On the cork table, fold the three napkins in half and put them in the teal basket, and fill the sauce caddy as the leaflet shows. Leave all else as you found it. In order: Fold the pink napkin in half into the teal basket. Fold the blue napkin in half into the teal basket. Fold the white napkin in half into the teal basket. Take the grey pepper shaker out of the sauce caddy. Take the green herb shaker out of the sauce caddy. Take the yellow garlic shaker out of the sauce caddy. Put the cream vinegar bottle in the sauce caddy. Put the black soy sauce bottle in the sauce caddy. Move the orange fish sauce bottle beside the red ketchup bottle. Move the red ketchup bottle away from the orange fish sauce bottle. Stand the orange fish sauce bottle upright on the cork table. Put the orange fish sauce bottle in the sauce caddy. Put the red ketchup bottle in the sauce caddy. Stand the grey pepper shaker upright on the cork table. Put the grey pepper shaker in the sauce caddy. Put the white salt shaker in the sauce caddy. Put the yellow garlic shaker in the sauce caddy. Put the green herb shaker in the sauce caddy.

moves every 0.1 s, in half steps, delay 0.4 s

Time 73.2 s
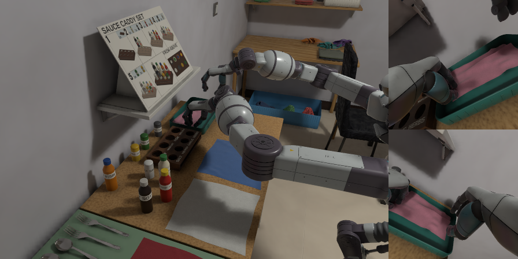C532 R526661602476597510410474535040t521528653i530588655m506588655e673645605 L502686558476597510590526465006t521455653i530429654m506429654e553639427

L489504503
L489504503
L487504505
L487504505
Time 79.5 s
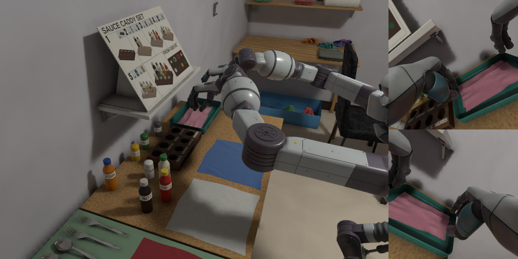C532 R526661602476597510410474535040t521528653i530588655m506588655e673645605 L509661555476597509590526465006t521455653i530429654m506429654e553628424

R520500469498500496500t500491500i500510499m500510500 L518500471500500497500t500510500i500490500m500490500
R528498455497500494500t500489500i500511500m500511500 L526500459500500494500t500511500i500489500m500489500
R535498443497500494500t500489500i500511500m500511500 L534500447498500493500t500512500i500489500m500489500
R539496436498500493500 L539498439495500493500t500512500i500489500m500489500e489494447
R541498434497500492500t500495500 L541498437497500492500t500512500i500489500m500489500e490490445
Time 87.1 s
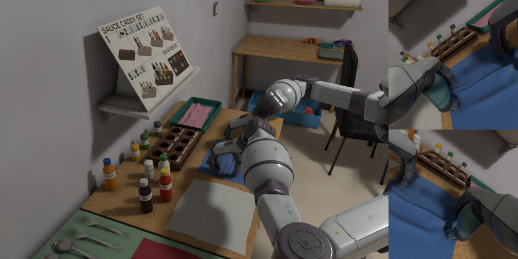C532 R551689515500600500408500540042t521520653i529583655m506583654e647654593 L532688471499600500592501460045t521483654i530419655m506417654e558643344

R493508505t501507500i500495500m500495500 L489508503t500490499i500506500m500505500
R490508505t501508500i500495500m500495500 L489508503t500490499i500506500m500505500
R490508505t500507500i500495500m500495500 L492506503t500492500i500506500m500505500
R490508505t500510500i500495500m500495500 L492508503t500493500i500506500m500505500
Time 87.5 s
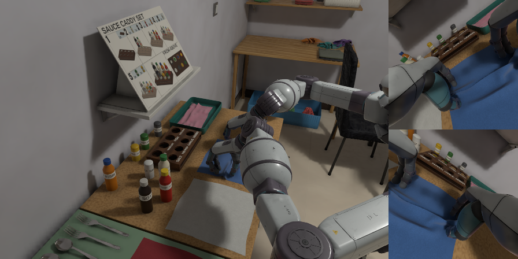C532 R550689515500600499408500540033t521524653i529577654m506578654e647654592 L531688471499600500592501460037t521480654i530423655m506423654e557644344

R489508506t501512499i500495500m500495500 L492508503t500493500i500506500m500505500
R489508506t501513499i500494500m500495500 L492508503t500492500i500506500m500505500
R489508506t501513499i500494500m500495500 L489508503t500490499i500507499m500505500
R490508505i500494500m500495500 L489510503t501488499m500505500
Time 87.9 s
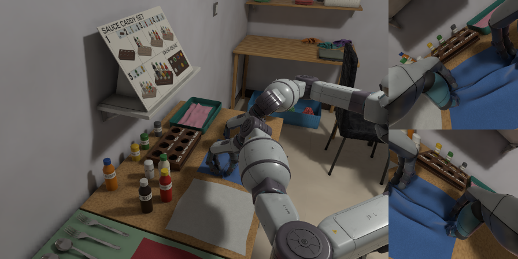C532 R549689516501600499408501540025t521525654i530570655m506571655e646654592 L529688472499600500592501460020t521471654i530431655m506429655e557644345

Rt500511499i500495499m500495500 Lt501488499m500505500
Rt500512499m500496500 L494508500t501488499m500504500
R494510503t500512499 Lt501486499
Rt501512499 Lt501487499
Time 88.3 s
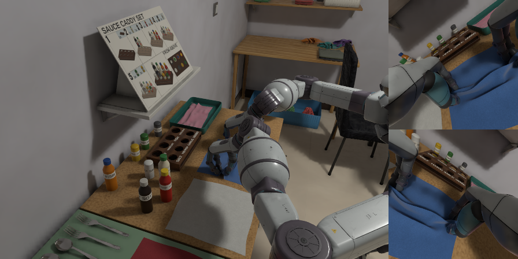C532 R547689516501600499408501540012t521532655i530564655m506565655e646654592 L528687473499600500592501460011t521469654i530439655m506435655e557644346

R496510504t501514498 Lt500488499
Rt501515498 Lt500488499
Rt501514498 Lt500487498
Rt501513497i500498499m500498499 Lt500486498
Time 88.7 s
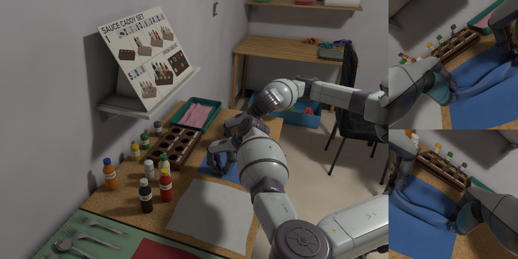C532 R547688516501600499408501540003t521536655i530559654m506561655e646654592 L528687473499600500592501460001t521461655i530440654m506439655e557644346

Rt502524492i499491496m500495497 Lt501486497i499503499m500502499
Rt503534487i499484493m501491495 Lt502476492i499511496m500505497
Rt504538485i499483492m501491495 Lt503466487i499517492m501509495
Lt504462485i499520491m501509495
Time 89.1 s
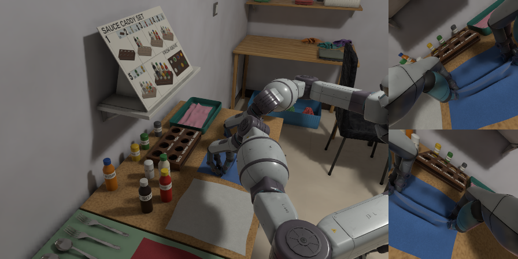C532 R547688516501600499408501540000t521541656i530560654m506561655e646654592 L528687473499600500592501460000t521458656i530439655m506439655e557644346

R496508504 L494508500t504463485
R496506504 L496506502
R494500503 L494502500
R497494503t504536486 L494496500
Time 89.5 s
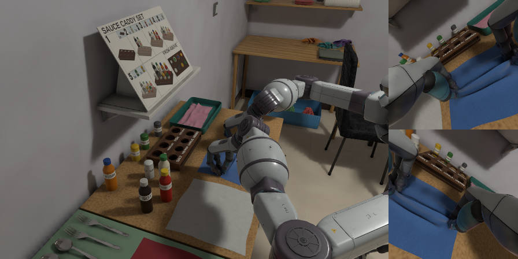C532 R547688516501600499408501540000t521542655i529559654m506559653e646654592 L528687473499600500592501460000t521456655i530438655m507441653e557644346

R499488501501500501500 L496488499
R500482500 L500482500
R500478500501500501500 L500478500501500501500
R499478501 L500478500
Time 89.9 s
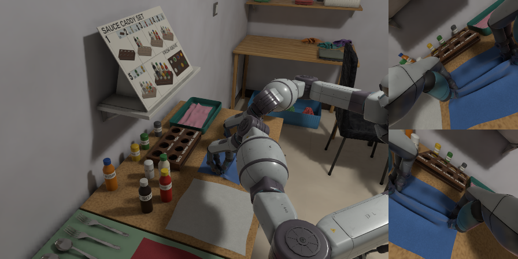C532 R546688517500600499408501540000t521542655i530560654m506559653e645653592 L527687473499600500592501460000t520456655i528438655m506441653e557644346

R499480501 L497480500
R497480500501500501500 L499480501
R500478500 L499480501
R500478500 L500480500
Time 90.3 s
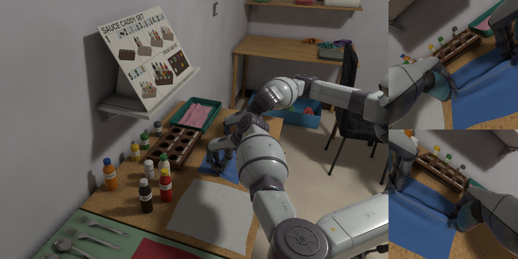C532 R546685517500600500408500540000t521542655i530560654m506559653e645651592 L527684473499600501592502460000t520456655i528438655m506441653e557642346

R500480500 L499482499
R500484500501502501500 L499482499
R500488500 L500486500e500486497
R500492500 L500490500
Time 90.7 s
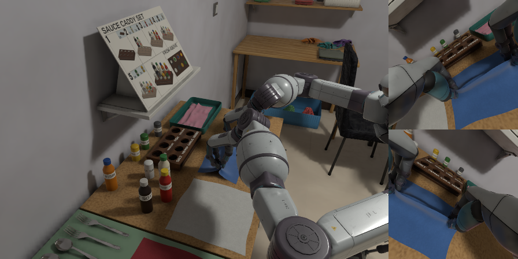C532 R546680517499600501408499540000t521542655i530560654m506559653e644649592 L527679473499600501592502460000t520456655i528438655m506441653e557641346

R499494501
hold
hold
R500502500
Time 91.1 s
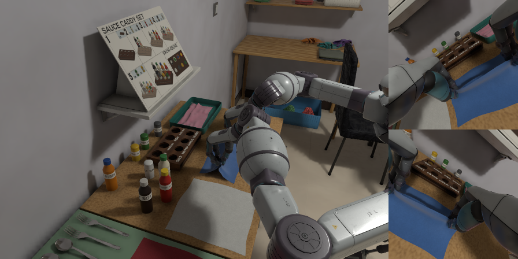C532 R546677517498600502409498541000t521542655i530560654m506559653e644648591 L527676473498600501592502460000t520456655i528438655m506441653e556638346

hold
R500496500 L500496500500500503500
R500490500 L499490501
R500478503499498501500 L500478503
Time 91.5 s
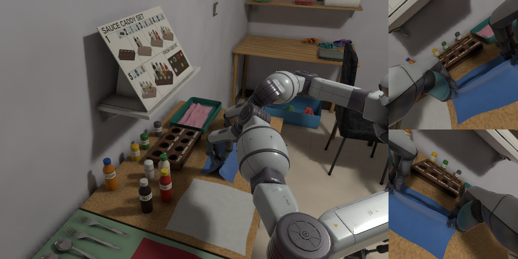C532 R546677517498600502409498541000t521542655i530560654m506559653e644648591 L527676473499600501592502460000t520456655i528438655m506441653e556638346

R499466504500496503500 L500466506501498501500
R499454507 L500454506
R499446507500496503500 L499446507502496504500
R499444507500496503500 L499444507e496470510
R499446510502496504500 L501446511502498504500
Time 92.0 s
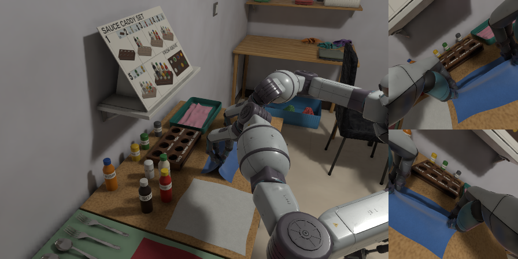C532 R546673517498600501408497540000t521542655i530560654m506559653e644646592 L527672474497600501592503460000t520456655i528438655m506441653e556637347

R499452516502498504500 L502452515500498506500
R501462523502498504500 L504462522
R503474535502498504500 L504472534502498504500
R505482545 L505482545502498504500
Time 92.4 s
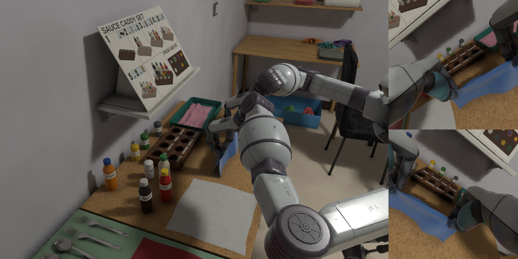C532 R545661519495600502407495537000t521542655i530560654m506559653e644641592 L526660475495600503592506462000t520456655i528438655m506441653e555632350

R507488552502500504500 L508490551502500504500e487490547
R508494556500500506500 L510494555500500506500e487488550
R510496558500500506500 L510496558500500506500e487492553
R510496558502500504500 L510496558503500506500e490492553
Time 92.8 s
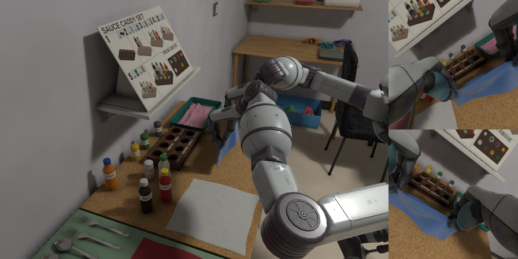C532 R546655525493600503407492536000t521542655i530560654m506559653e649639595 L527654482492600503593509464000t520456655i528438655m506441653e553629357

R510498558502500504500 L508498556
R508498556502500504500 L510498555502500504500
R508498556502500504500 L511498556502500504500
R509498559503500506500 L510496558502500507500
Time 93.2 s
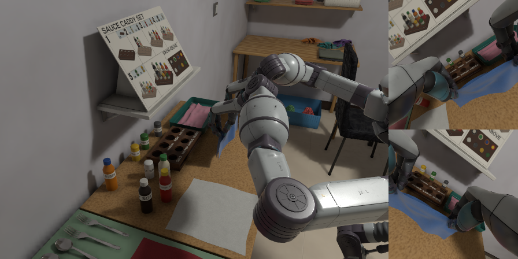C532 R547654535489599503407489536000t521542655i530560654m506559653e658639600 L529653492489599504592512464000t520456655i528438655m506441653e551627368

R510496558503500506500 L510496558503500506500e495492553
R510496558502500504500 L510498558503500506500e497490551
R508496556502500504500 L510496555
R507498558502500504500 L508498556502500504500
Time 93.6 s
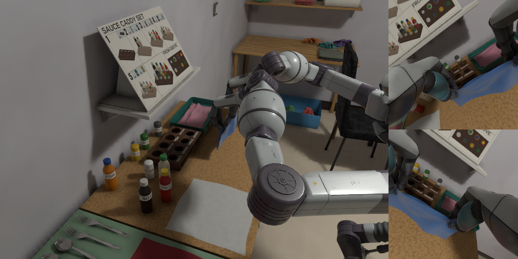C532 R549653549486599505408485536000t521542655i530560654m506559653e668640603 L531653505486599505592515464000t520456655i528438655m506441653e549626379

R509498559502500504500 L508496556503500506500
R510498558502500504500 L510498558502500507500e501496552
R510496558500500506500 L511498556e504488555
R508496556502500507500 L511496556502500504500
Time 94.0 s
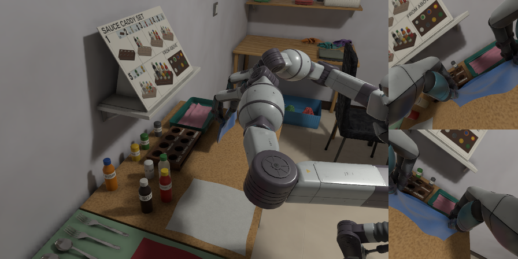C532 R550653560483598506408482536000t521542655i530560654m506559653e676641606 L533652516483598506592518464000t520456655i528438655m506441653e548625390

R506496556 L507494555503500506500
R503500557502500504500 L503498554503500506500
R493498553502500504500 L494498551503500506500
R487498550503500506500 L487498550503500506500e508492542
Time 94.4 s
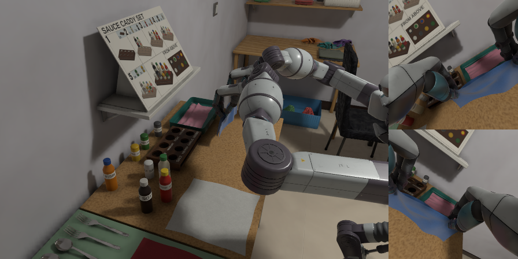C532 R552652572480598507409478535000t521542655i530560654m506559653e685641608 L534651528480598507591522464000t520456655i528438655m506441653e549623402

R477496546505500507500 L477498546502500507500
R470496543503500508500 L470496543503500508500
R464498540502500507500e490498499 L462496541505500507500
R462498541502502507500 L461498540505500507500
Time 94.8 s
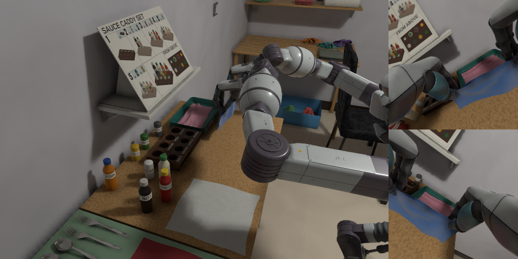C532 R551652583477597508409476535000t521542655i530560654m506559653e689642608 L533651539476597509590525465000t520456655i528438655m506441653e550623411

R461498540503502508500 L459500539503502508500
R459500539503500508500 L461500537503502508500e507498525
R455504532 L455502532
R453506525502500504500 L452506524503500506500
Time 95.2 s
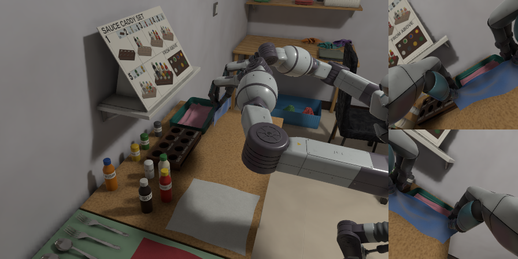C532 R544651592473596510411471535000t521542655i530560654m506559653e687642608 L526650548472595510589530466000t520456655i528438655m506441653e552623418

R460518515502500504500 L457518515
R472528510 L469528510
R486528506 L485528505
R494520503 L494522503
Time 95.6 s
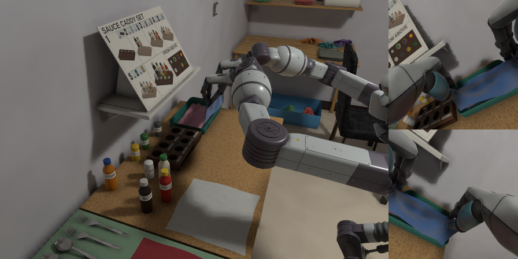C532 R535651599469595511412467534000t521542655i530560654m506559653e682643607 L517650555469594511588533465000t520456655i528438655m506441653e553623424

R497510500
hold
hold
L500502500
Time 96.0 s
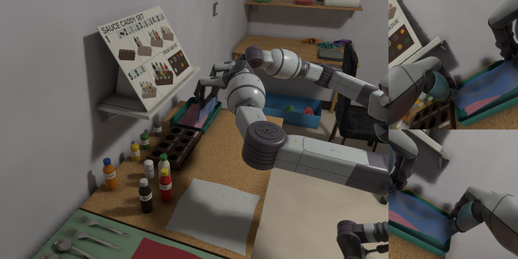C532 R531656601468594512412466534000t521542655i530560654m506559653e680645606 L513655556468594512587534465000t520456655i528438655m506441653e553627424

Le500492497
hold
hold
hold
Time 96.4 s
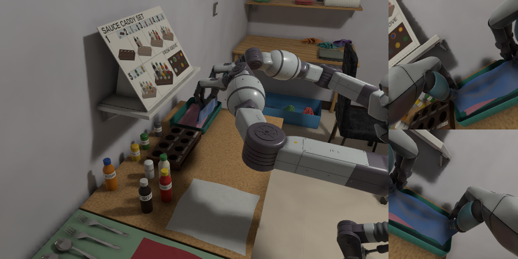C532 R530657600468594512412466534000t521542655i530560654m506559653e680645606 L513656556468594512587535466000t520456655i528438655m506441653e553627424

hold
hold
L500500500
hold
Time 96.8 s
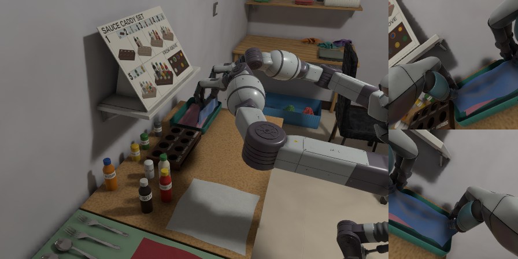C532 R530657600468594512412466534000t521542655i530560654m506559653e680645606 L513656556468594512587535465000t520456655i528438655m506441653e553626424

hold
R500502500 L500502500
R499504501 L497506500
R496510502500500497500 L496514502500500497500
R492516503 L494520503
R490522505498500496500 L492526503498500496500
R490526505500500494500 L492530503498500496500
R490526505500500494500 L490530505500500494500
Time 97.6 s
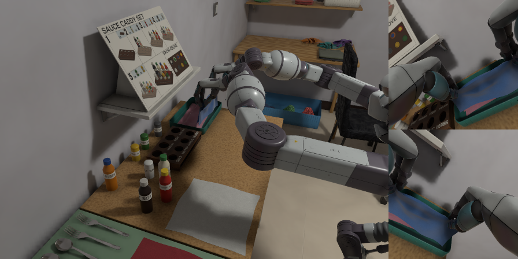C532 R530657601468594512412466534000t521542655i530560654m506559653e679646606 L513657556468594512587535465000t520456655i528438655m506441653e553627424

R487526505498500496500 L489530503500500494500
R483524506498500496500 L485526505498500496500
R481524507498500496500 L482524508498500496500
R479522508498500496500 L479522508498500496500e503504511
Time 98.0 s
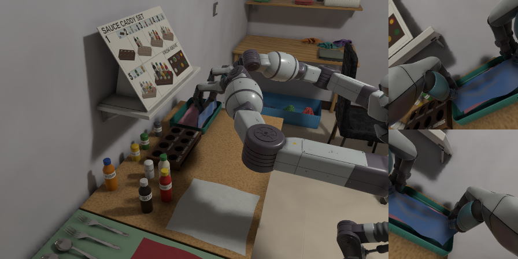C532 R528662601472595511411470534000t521542655i530560654m506559653e677647605 L511663557471595511588531465000t520456655i528438655m506441653e553631425

R478522510498500496500 L476520508498500496500
R476520508498500496500 L476518508498500496500
R476522508498500496500 L476520508498500496500
R478522510498502496500 L476520508498500496500
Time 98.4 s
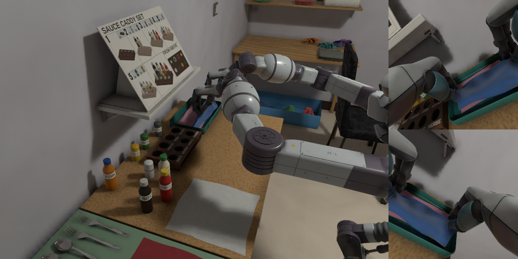C532 R525667603475596510410473535000t521542655i530560654m506559653e673648604 L508668559475596510590527465000t520456655i528438655m506441653e554633427

R478522510498500496500 L476520508498500496500
R478522510500500497500 L476518508498500496500
R478522510500500497500 L478518510500500497500
R476524508498500496500 L478518510500500497500
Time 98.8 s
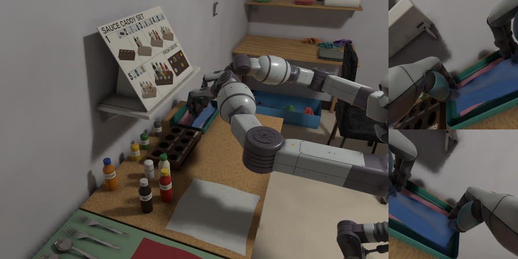C532 R520672605478597508409477535000t521542655i530560654m506559653e667649602 L503672560478597509590524464000t520456655i528438655m506441653e555635431

R476522508498500496500 L476520508498500496500
R479520508498500496500 L478518507498500496500
R481518507498500496500 L482516508e506500514
R487512505 L487512505500500497500
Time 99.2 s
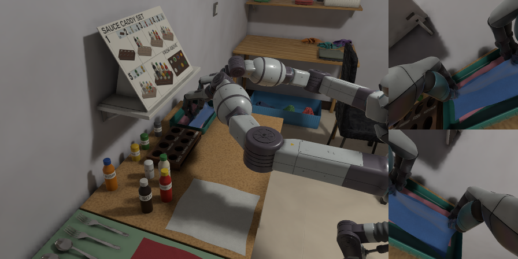C532 R516676606480598508409479535000t521542655i530560654m506559653e662650600 L499675562481598508591521464000t520456655i528438655m506441653e556637434

R493506502501500499500 L492506503
R497502503
hold
hold
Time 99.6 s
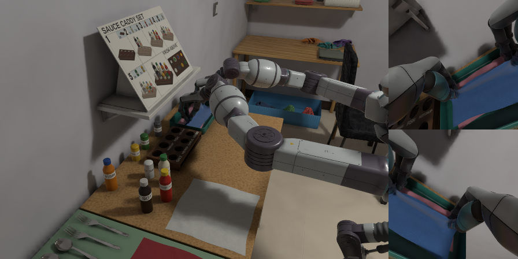C532 R512680608484598506408482535000t521543655i530560654m506559653e657651598 L495679564483598507592518464000t520456655i528438655m506441653e557637438

hold
Rt504533488i499485493m501495497 Lt504467487i500518492m500505497
Rt502516494i500503500m500507500 Lt503484494i501503498m499493500
Rt501495498i501517501m500516500 Lt500506498i499484500m499479502
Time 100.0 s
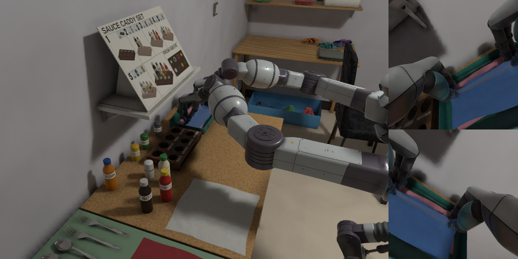C532 R511680608484598507408483535000t521543655i530560654m506559653e657651598 L494680564484599507592517464000t520456655i528438655m506441653e557638438

Rt501486499i501524502m500521501 Lt498517499i495477501m500475501
Rt500480500i500521500m500517500 Lt500522500i498479500
Rt500487500i500514499m500515501 Lt500514500i499486500m500489500
Rt500496500i500505499m500508501 Lt500504500i499495499m500495500
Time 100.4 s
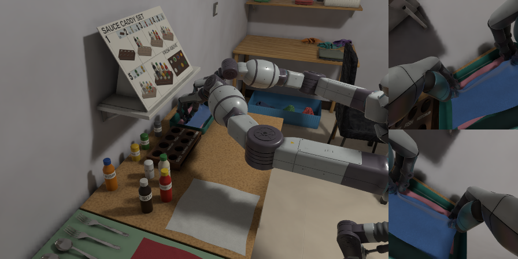C532 R511680608484598507408483535000t521547653i529566655m506566653e657651598 L494680564484598507592517464000t521452653i532434655m506434654e557638438

hold
Rm500501500
hold
hold
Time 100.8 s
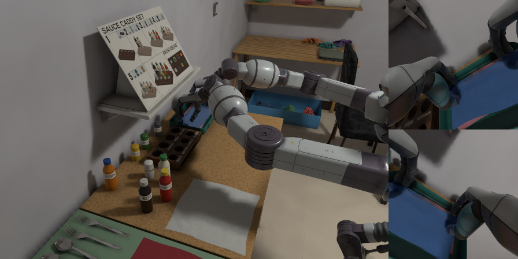C532 R511680608484598507408482535038t522529653i530587654m506586654e657651598 L494680564484598507592517464038t521472653i530413655m506414655e557638438

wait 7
R501496499 L501496499500500503500
R504490498500500503500 L503490500
R507480498502500507500 L504478498503500506500
R510472498503500508500 L508468497503498508500
R514464494503500508500 L514462494502500510500
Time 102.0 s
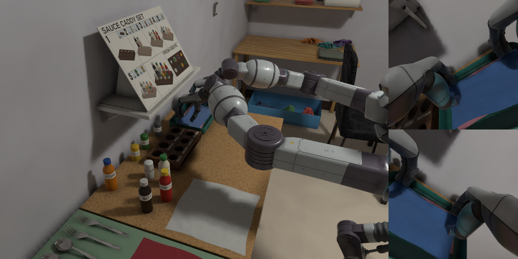C532 R511680608484598507408483535038t522529653i530587655m506587654e657651598 L494679564483598507592518464038t521471653i530413654m506413654e557637438

R518462492502500510500 L519462493502500510500
R526466489 L525466490
R532472486 L533472487e492480482
R536474487499500499500 L536474487e493480481
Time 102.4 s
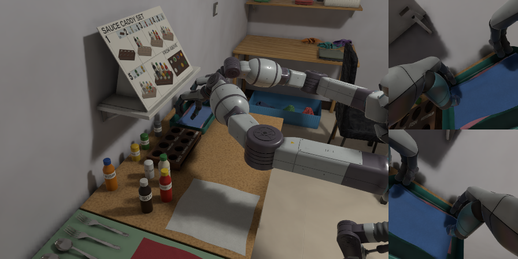C532 R513675607479597509409477535038t522529653i530587655m506587654e660650600 L496674563478597508591523465038t521471653i530413654m506413654e556635435

R538476485 L538476485500500497500e494482483
R538472485 L539474487
R538474485500500497500e529482510 L538476485
R533476487 L533478487499500499500
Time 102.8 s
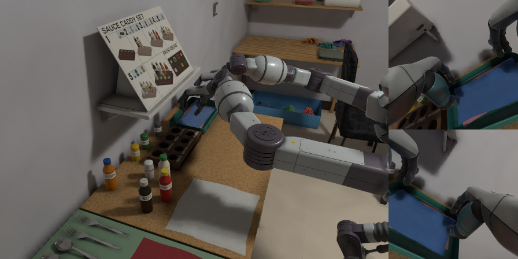C532 R519669605476597509410475535038t522529653i530587655m506587654e667649602 L502668561475596509590526465038t521471653i530413654m506413654e555632431

R529480489 L529480489
R521490492 L521488492
R514492496499500499500 L513494495
L506498497
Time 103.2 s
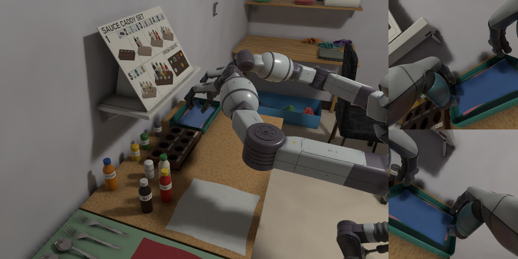C532 R527663602477597509410475535038t522529653i530587655m506587654e673645605 L510662558476597509590526465038t521471653i530413654m506413654e554629427

L501498499499500499500
hold
hold
R504500490t500498500i500501500m500502500 L504502493t500501500i500499500m500499500
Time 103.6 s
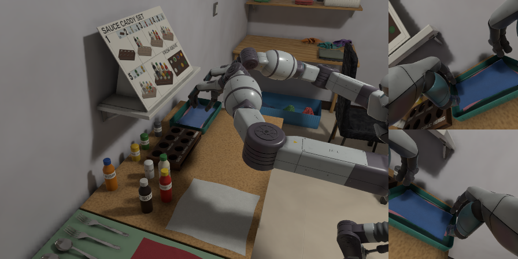C532 R530661601478597509410476535038t522529653i530587655m506587654e675645605 L513661557476597509590525465038t521471653i530413654m506413654e553628426

R509500478499500499500t500495500i500505500m500505500 L508500480500500497500t500504500i500495500m500496500
R518500459498500496500t500491500i500508500m500508500 L518500459498500496500t500508500i500492500m500492500
R524498444t500489500i500510500m500510500 L525500442500500494500t500510500i500490500m500490500e486494447
R532498426500500494500t500488500i500511500m500511500 L532502426498500493500t500512500i500489500m500489500e484496431
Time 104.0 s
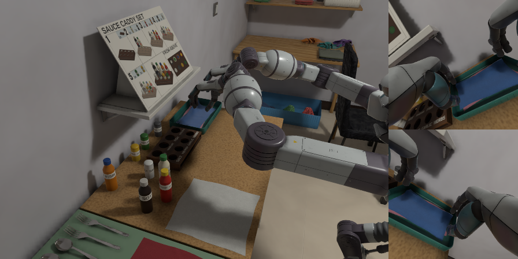C532 R530661600478597508410476535038t522529653i530587655m506587654e675645605 L513661556477597508590525465038t521471653i530413654m506413654e553628426

R539498419498500493500t500489500i500511500m500511500 L536500416497500492500t500512500i500489500m500489500
R540500415497500492500i500507500 L540500412495500490500
R538498416497500492500 L538500410495500490500
R538498413497500492500 L540502412495500490500e492498423
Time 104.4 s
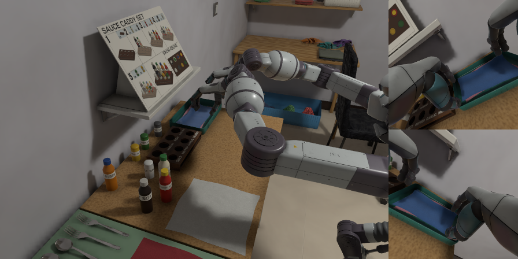C532 R535661590480598508409479536060t521518653i530598655m506598655e677644606 L517661545480598508591522465058t521481653i530402654m506402655e551628415

R538498413497500492500 L538502413497500492500e495496422
R538498413495500490500 L538500413495500490500e498496422
R538498413495500490500 L537500412495500490500
R534498412497500492500 L534502412495500490500
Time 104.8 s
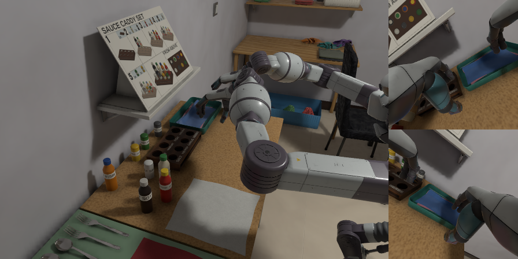C532 R543661572485599506408483536074t521511653i530605655m506606654e676644606 L526661527485599506592516464074t521489653i530395654m506395654e548629399

R528500412497500492500 L530506411495500490500
R517502413497500492500 L520504410497500492500e509500419
R508504410e444492481 L508504410495500493500
R497504408498500496500e437490478 L497504408497500494500
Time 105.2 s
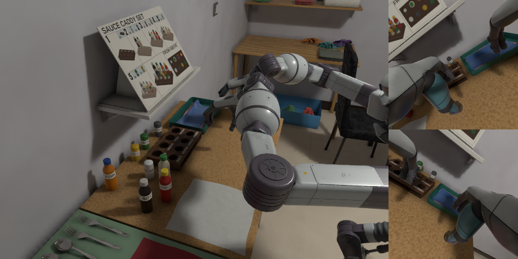C532 R551661554490599504408489537074t521511653i530605655m506606654e673643605 L534661509490599505593511464074t521490653i530395654m506395654e548629383

R487504407498500496500 L487508407
R478508405 L479508408498500496500
R474510406 L474510409
R473510408500500497500 L473508408e532508408
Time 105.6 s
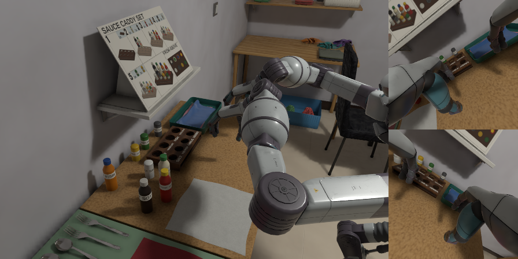C532 R554662536493600503407493537074t521511653i530605655m506606654e662642601 L536662491494600503593507464074t521490653i530395654m506395654e551630366

R474508406 L473510408e537506409
R474506406499500499500 L474508406500500497500e541508410
R474506406499500499500 L473508408498500496500e543508414
R473510408 L473508408e547504416
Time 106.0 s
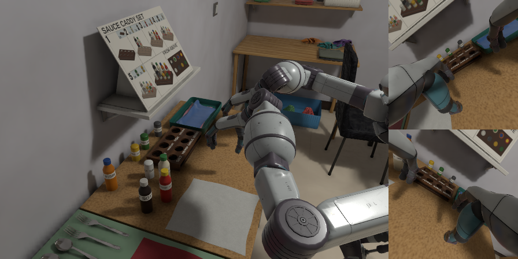C532 R549664517495600502407495537074t521511653i530605655m506606654e646642593 L532664472495600502593505464074t521490653i530395654m506395654e556633347

R473510405499498499500 L474508409
R473508408499498499500 L473508408
R474508406500500497500 L473508408500500497500
R474508406 L473508408
